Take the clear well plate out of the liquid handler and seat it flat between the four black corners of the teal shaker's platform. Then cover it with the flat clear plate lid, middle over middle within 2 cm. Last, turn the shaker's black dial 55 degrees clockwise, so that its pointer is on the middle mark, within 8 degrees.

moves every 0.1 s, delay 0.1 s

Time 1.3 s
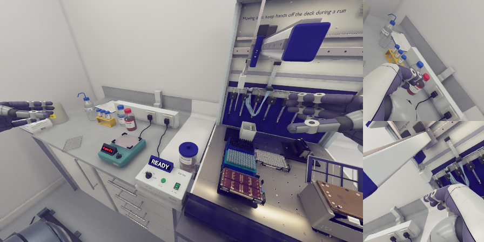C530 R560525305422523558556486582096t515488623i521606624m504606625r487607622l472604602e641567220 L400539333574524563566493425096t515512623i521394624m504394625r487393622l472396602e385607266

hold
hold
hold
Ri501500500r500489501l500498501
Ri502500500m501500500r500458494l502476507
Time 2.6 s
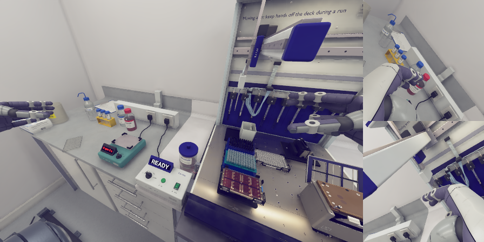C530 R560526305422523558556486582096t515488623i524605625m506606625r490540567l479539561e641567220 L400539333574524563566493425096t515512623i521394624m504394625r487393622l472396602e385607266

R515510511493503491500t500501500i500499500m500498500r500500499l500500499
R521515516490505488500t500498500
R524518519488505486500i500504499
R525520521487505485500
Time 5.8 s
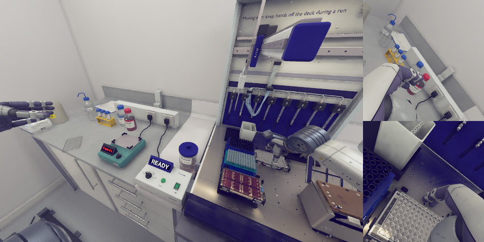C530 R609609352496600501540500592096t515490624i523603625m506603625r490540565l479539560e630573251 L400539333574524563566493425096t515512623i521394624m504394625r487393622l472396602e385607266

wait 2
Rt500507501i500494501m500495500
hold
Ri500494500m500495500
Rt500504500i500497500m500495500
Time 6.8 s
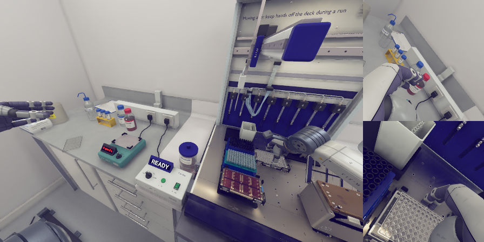C530 R609609352496600502540500592080t515499625i523594626m506594625r490540565l479539560e630573251 L400539333574524563566493425096t515512623i521394624m504394625r487393622l472396602e385607266

Rt500502500m500499500
Rt500510501i500497501m500497500r500501499l500500498
Rt500518501i499492501m500494500r500500497l501500497
Rt500518501m500492500
R500497500i499492500m500491499r500500497l501501497
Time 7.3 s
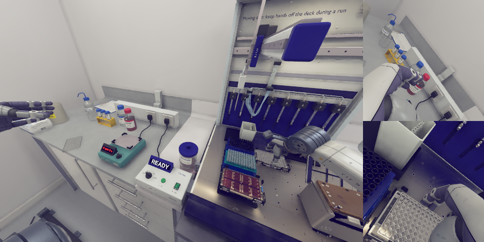C530 R609609352496600502540500592077t515501625i524593626m506593625r490540564l479539558e630573251 L400539333574524563566493425096t515512623i521394624m504394625r487393622l472396602e385607266

R500492500r500500497
R499479500501499500500l501500498
R498462499500497500500r500500497l500500498
R493449495500494500500
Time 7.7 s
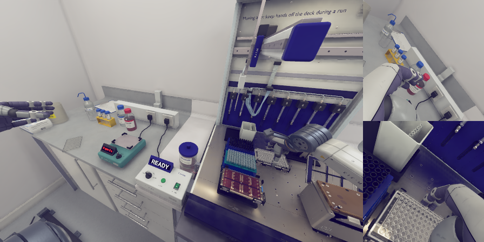C530 R609604352496600502539499592077t515501625i523593626m506593625r490540561l479540555e630569251 L400539333574524563566493425096t515512623i521394624m504394625r487393622l472396602e385607265

R486445490500491500500i500492501r500501497l500500498
R476452483500487500500
R465462475500484500500l500501498
R464473473500485500500
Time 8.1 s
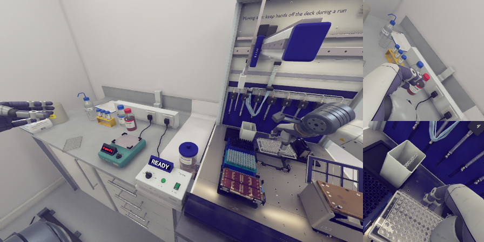C530 R602584347496600502526499597077t515501625i524593626m506593625r490541558l479540553e632561250 L400539333574524563566493425096t515512623i521394624m504394625r487393622l472396602e385607266

R471480478499488501500r500501499
R483487488499493501500
R492494495
R498499499500499500500r499501499l500501499
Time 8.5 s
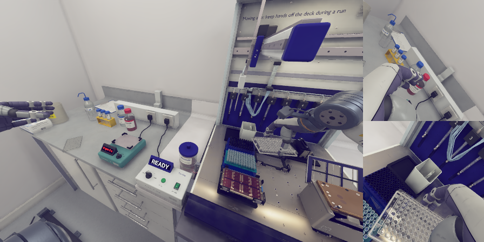C530 R592576339496600501511500599077t515501625i524593626m506593625r490541557l478541552e632559249 L400539333574524563566493425096t515512623i521394624m504394625r487393622l472396602e385607266

hold
hold
hold
B500503499
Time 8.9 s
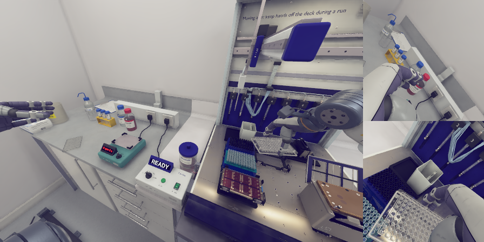C530 R591576339496600501511499599077t515501625i524593626m506593625r490542556l478542551e632559249 L400539333574524563566493425096t515512623i521394624m504394625r487393622l472396602e385607266

B500507498
B500513496
B500518494
B500524492
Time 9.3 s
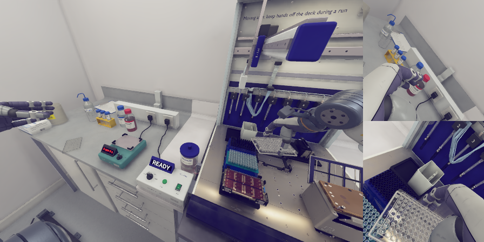C530 R591576339496600501511499599077t515501625i524593626m506593625r490542556l478542551e632559249 L400538333574524563566493425096t515512623i521394624m504394625r487393622l472396602e385607266

B500529491
B499534489
B499538488
B499543486
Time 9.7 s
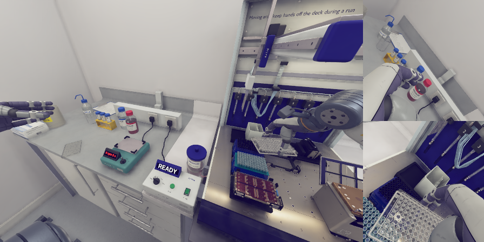C530 R591576339496600501511499599077t515501625i524593626m506593625r490542556l478542551e632559249 L400538333574524563566493425096t515512623i521394624m504394625r487393622l472396602e385607266

B498547485
B497552483
B496556482
B495559481
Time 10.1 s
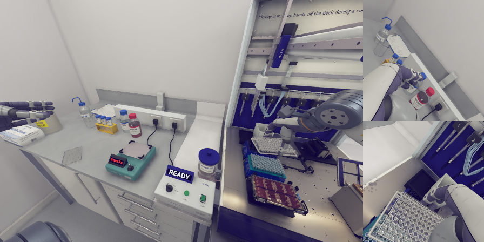C530 R591576339496600501511500599077t515501625i524593626m506593625r490542556l478542551e635559249 L400538333574524563566493425096t515512623i521394624m504394625r487393622l472396602e387607264

B494562480
B493564479
B492567479
B491568479
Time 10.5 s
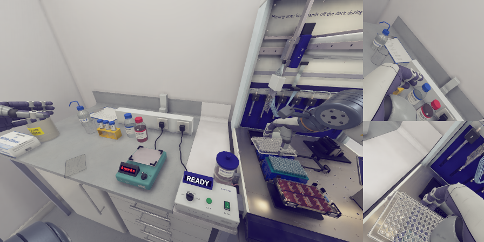C530 R591576339496600501511499599077t515501625i524593626m506593625r490542556l478542551e632559249 L400539333574524563566493425096t515512623i521394624m504394625r487393622l472396602e385607266

B489570478
B487572477
B486573476
B485573476
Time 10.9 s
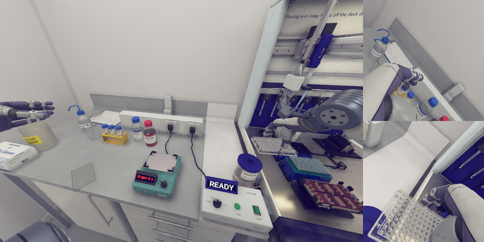C530 R591576339496600501511499599077t515501625i524593626m506593625r490542556l478542551e636559249 L400539333574524563566493425096t515512623i521394624m504394625r487393622l472396602e388607264

B484573476
B482573476
B481571477
B480569478
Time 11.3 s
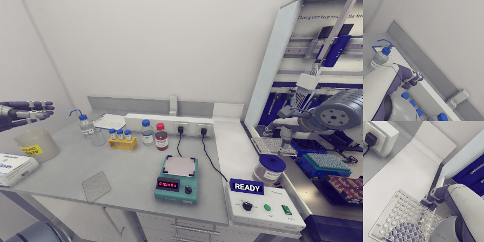C530 R591576339496600501511500599077t515501625i524593626m506593625r490542556l478542551e633559249 L400539333574524563566493425096t515512623i521394624m504394625r487393622l472396602e385607266

B479567478
B479566478
B479563479
B478559480
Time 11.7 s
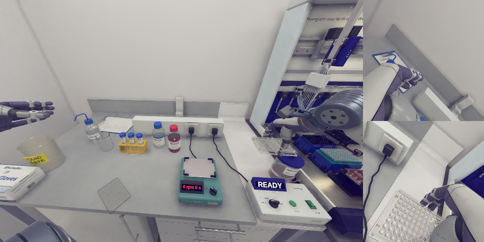C530 R591576339496600501511499599077t515501625i524593626m506593625r490542556l478542551e636559250 L400539333574524563566493425096t515512623i521394624m504394625r487393622l472396602e388607265

B479556481
B480553482
B480549483
B480545484
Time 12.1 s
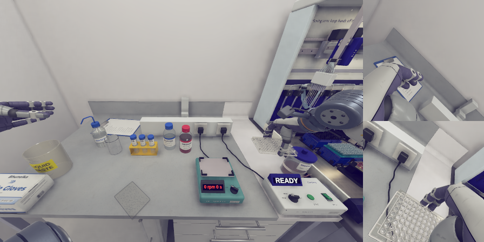C530 R591576339496600501511500599077t515501625i524593626m506593625r490542556l478542551e632559249 L400539333574524563566493425096t515512623i521394624m504394625r487393622l472396602e385607265

B482540486
B484536487
B485532489
B487527490
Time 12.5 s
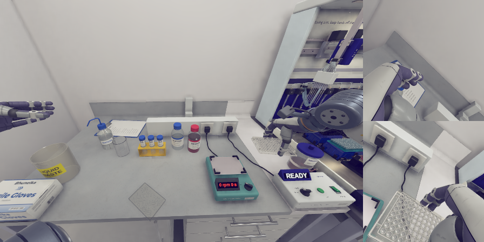C530 R591576339496600501511499599077t515501625i524593626m506593625r490542556l478542551e634559250 L400539333574524563566493425096t515512623i521394624m504394625r487393622l472396602e387607265

B489522492
B491517494
B493513495
B496509497
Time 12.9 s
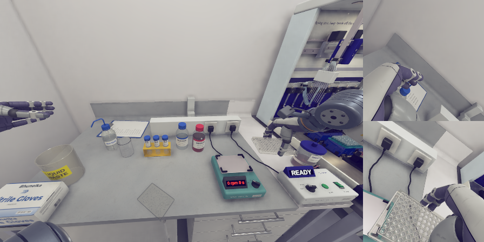C530 R591576339496600501511499599077t515501625i524593626m506593625r490542556l478542551e633559249 L400539333574524563566493425096t515512623i521394624m504394625r487393622l472396602e386607266

hold
hold
hold
hold
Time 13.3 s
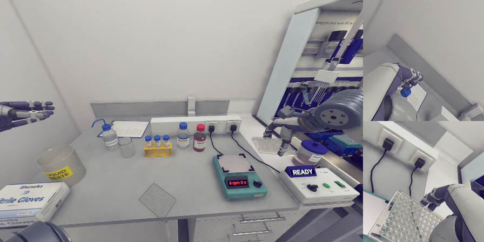C530 R591576339496600501511500599077t515501625i524593626m506593625r490542556l478542551e632559249 L400539333574524563566493425096t515512623i521394624m504394625r487393622l472396602e385607266

hold
hold
hold
hold
